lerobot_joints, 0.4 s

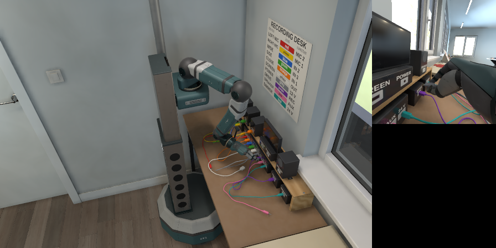R joints 58 87 122 -104 40, 311 -341 139, 67 -35 -65, -5 -90 44, 0, tips 14 37 124, 16 58 125, 7 45 63. Torso joints 804. Base. Camera -186 -1339 1219, 11 79 -60, 97 -21 -9
{"j1.pos": 58.2, "j2.pos": 86.8, "j3.pos": 122.4, "j4.pos": -104.4, "j5.pos": 40.0, "grip.pos": 0, "thumb_x.pos": 13.6, "thumb_y.pos": 36.5, "thumb_z.pos": 124.3, "index_x.pos": 15.8, "index_y.pos": 57.5, "index_z.pos": 125.4, "middle_x.pos": 6.6, "middle_y.pos": 45.2, "middle_z.pos": 62.6, "t1.pos": 803.6, "forward.pos": 0.0, "left.pos": 0.0, "turn_left.pos": 0.0}

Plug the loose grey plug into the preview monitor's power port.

{"j1.pos": 57.7, "j2.pos": 87.2, "j3.pos": 122.4, "j4.pos": -105.6, "j5.pos": 40.0, "grip.pos": 0, "thumb_x.pos": 17.6, "thumb_y.pos": 55.5, "thumb_z.pos": 117.3, "index_x.pos": 18.8, "index_y.pos": 39.8, "index_z.pos": 118.5, "middle_x.pos": 6.5, "middle_y.pos": 45.2, "middle_z.pos": 62.4, "t1.pos": 803.6, "forward.pos": 0.0, "left.pos": 0.0, "turn_left.pos": 0.0}
